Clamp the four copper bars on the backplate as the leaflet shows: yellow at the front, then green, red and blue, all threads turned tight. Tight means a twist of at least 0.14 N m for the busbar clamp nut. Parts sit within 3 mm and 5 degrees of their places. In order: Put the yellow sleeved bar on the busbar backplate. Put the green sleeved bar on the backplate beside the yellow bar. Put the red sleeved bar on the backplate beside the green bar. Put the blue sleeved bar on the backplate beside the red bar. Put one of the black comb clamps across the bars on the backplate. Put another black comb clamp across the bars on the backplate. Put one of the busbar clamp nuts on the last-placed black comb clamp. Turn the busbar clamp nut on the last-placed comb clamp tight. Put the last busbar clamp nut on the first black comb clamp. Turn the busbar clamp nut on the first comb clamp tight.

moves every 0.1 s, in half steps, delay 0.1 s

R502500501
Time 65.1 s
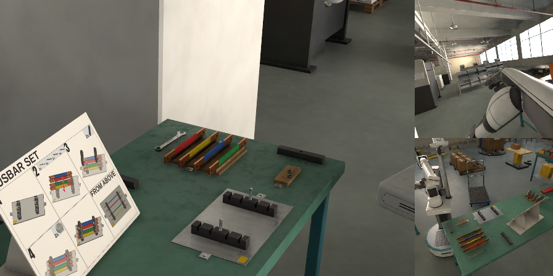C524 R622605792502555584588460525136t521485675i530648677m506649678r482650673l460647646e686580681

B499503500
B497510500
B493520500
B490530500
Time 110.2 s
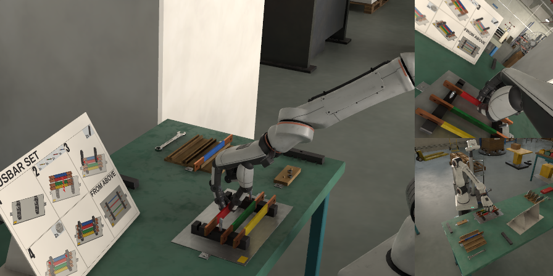C524 R524711628495600504413494549000t521556676i534577678m510577678r486561579l469560572e649599600

R502506501
hold
hold
R502500501t501513496i498493498m499494498
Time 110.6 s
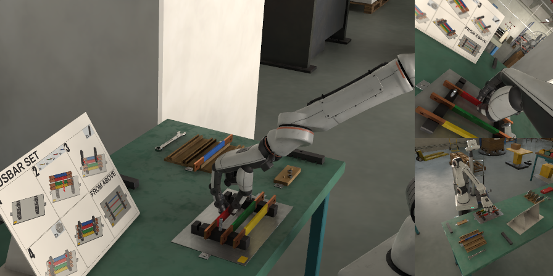C524 R524713627495600504413494549000t521556676i534577678m509578679r486561579l469560572e647599600

Rt500504499i499498499m500498499
Rt500499500i500501500m500501500
Rt500499500i500501500
Rt500498500i500502500m500502500
Rt500498500i500502500m500502500
Rt500495500i500505500m500506500r500499502l500499502
hold
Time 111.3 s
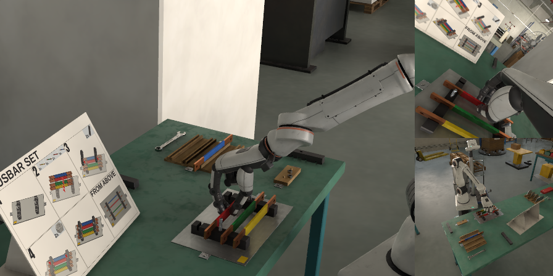C524 R524713627495600504413494549006t521553676i534580678m510581678r486561579l469560572e647599600

Rm499503499r500497508l501497507
Rr500498505l501498504
Rr500498509l501498508
R502498501r500499507
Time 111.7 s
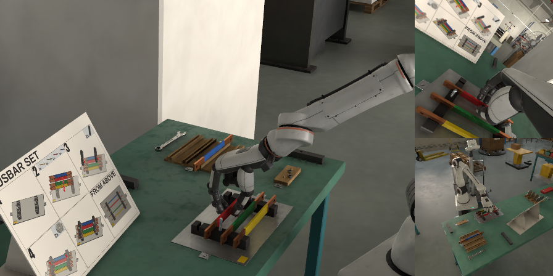C524 R524713627495600504413494549014t521549676i534584678m509584677r486558587l469556579e647599600

R502494501r500499506l501499506
R502482501
R501464503r500500501
R501448512
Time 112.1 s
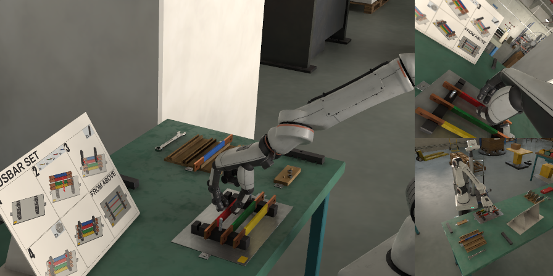C524 R524710627495600504413494549014t521549676i534584678m509584677r486557593l470555584e648599600

R500440527
R498450562
R495468594
R493486611
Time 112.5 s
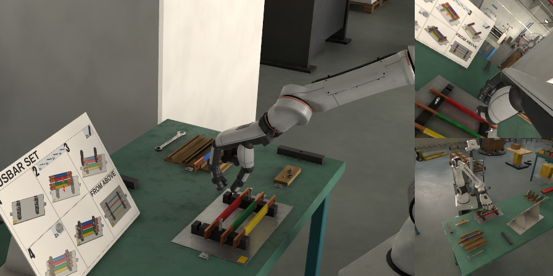C524 R523699637495600503413494549014t521549676i534584678m509584677r486557593l470555584e652600599

R494496614500498500500
R496500617
R495498619
R494498618
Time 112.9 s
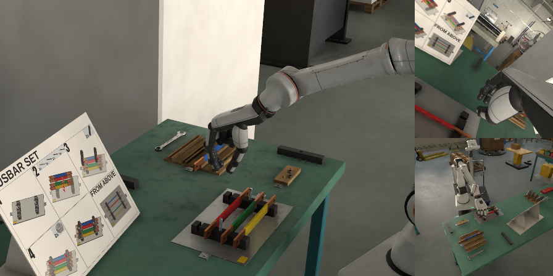C524 R521698662495600501412495548014t521549676i534584678m509584677r486557593l470555585e642599602

R494500618
R496500617
R495500619504500502500
R495500616
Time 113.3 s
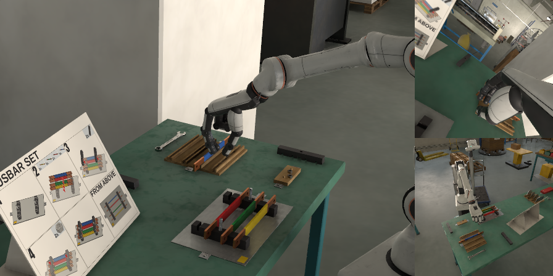C524 R519698687495600501412495547014t521549676i534584678m509584677r486557593l470555585e630601612

R494500614502500501500
R496502606
R496510597
R497524572504500502500
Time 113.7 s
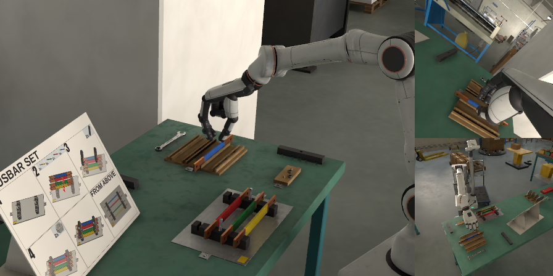C524 R516699714495600501412495547014t521549676i534584678m509584677r486557593l470555585e618608629

R498538548
R499538524
R501530507
R503514499502500501500
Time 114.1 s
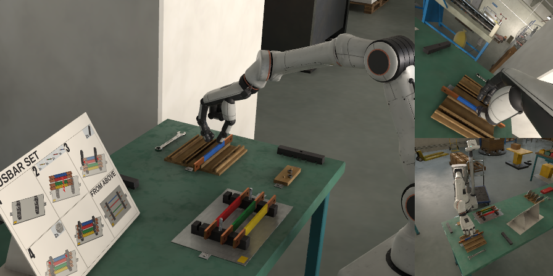C524 R516707722495600502412494546014t521549676i534584678m509584677r486557593l470555585e614611635

hold
R501500498
hold
hold
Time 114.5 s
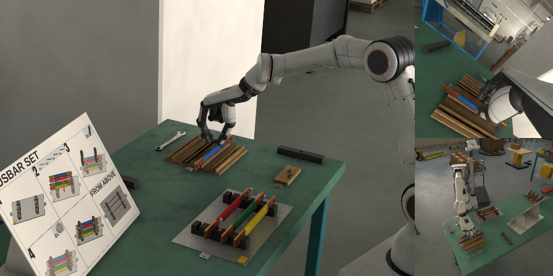C524 R516708722494600502412494546014t521549676i534584678m509584677r486557593l470555585e614611635

hold
hold
hold
R502498496
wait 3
R503508499
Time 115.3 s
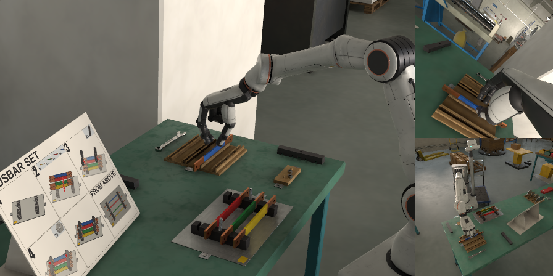C524 R516708721494600502412494546014t521549676i534584678m509584677r486557593l470555585e614611635

R503518499
R503524499
R501522498
R501520498
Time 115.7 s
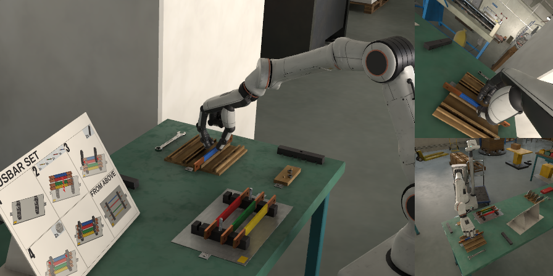C524 R516712721494600502412494546014t521549676i534584678m509584677r486557593l470555585e613612636

R501516498
R503508499
hold
hold
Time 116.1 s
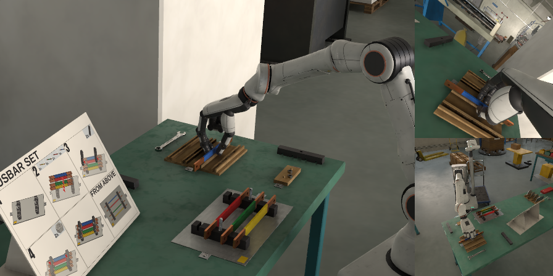C524 R516715721494600502412494546014t521549676i534584678m509584677r486557593l470555585e613613636

hold
R501498498t500502500i500497500m500498500
Rt500504500i500495500m500496500
Rt500504500
Rt500504500i500495500m500496500
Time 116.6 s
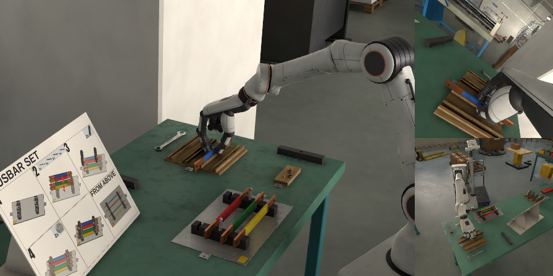C524 R516715721494600502412494546008t521551676i534580678m509582678r486557593l470555585e613613636

Rt500504500i500495500m500496500
Rt500504500i500499500m500496500
Rt500501500i499498500m500500499
Rt501507497i498495498m500497498r500500499l500500499
